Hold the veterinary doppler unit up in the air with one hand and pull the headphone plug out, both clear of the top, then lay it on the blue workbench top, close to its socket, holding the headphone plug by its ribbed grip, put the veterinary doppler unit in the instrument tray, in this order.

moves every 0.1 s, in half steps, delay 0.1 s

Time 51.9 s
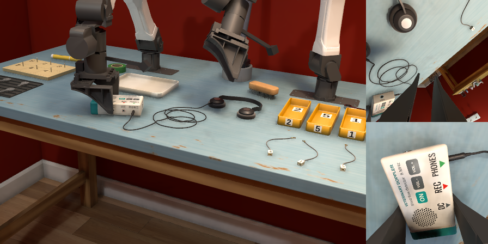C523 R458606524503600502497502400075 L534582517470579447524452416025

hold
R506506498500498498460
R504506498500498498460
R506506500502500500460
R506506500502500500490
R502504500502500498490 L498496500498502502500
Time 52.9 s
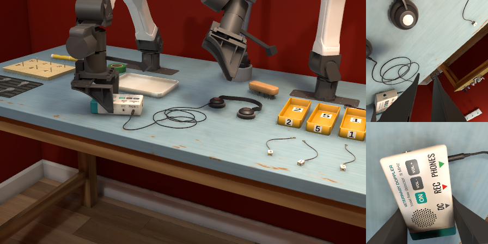C523 R458605525503600503498503400069 L532582519467577446521450416025

R506450502494482498500 L456496531478530504500
R509454507490472499500 L454498533476532504500
R507456512488466497500 L453498537476532504500
R509456515488462497500 L451496538476532504500
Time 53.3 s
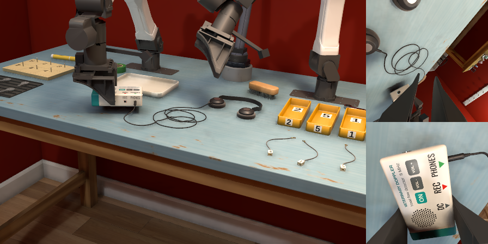C523 R458600526503600502512501401069 L523581526454568443505438422025

R511458519488460497500 L449496540476532504500
R509460519488460497500 L449500542476532502500
R511464519488460497500 L451500544476532502500
R511464519488458497500 L453502543476534502500
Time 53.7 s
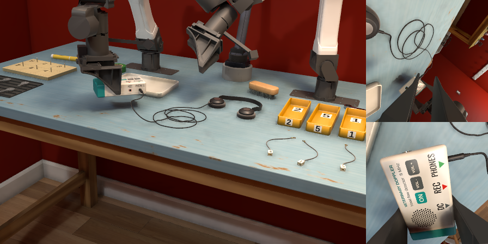C523 R459595530504600497538496407069 L513580534439558445491427433025

R511464519488458497500 L453500541476532504500
R511464517488458497500 L449500540476532504500
R511464519488458497500 L449500542476534502500
R511466519488458497500 L451502544476534502500
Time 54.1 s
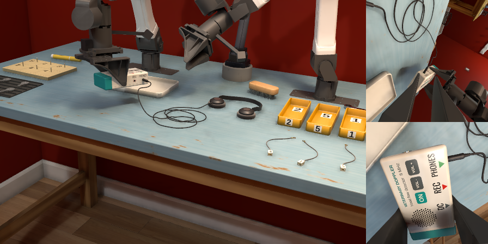C523 R460591534506600494562491422069 L503579542426547452480417449025

R511466519488460497500 L453504539478532502500
R511468517488464497500 L452506533480528501500
R511472513490472497500 L453510517486522501500
R509478509492480499500 L452516507490516501500
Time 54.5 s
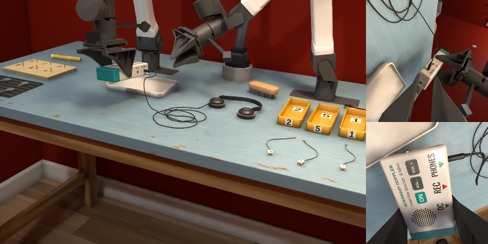C523 R461587538509599490580487441069 L494579548417540461473410466025

L460512503
R506486502496496498500 L472506496
R506486500 L483500493
hold
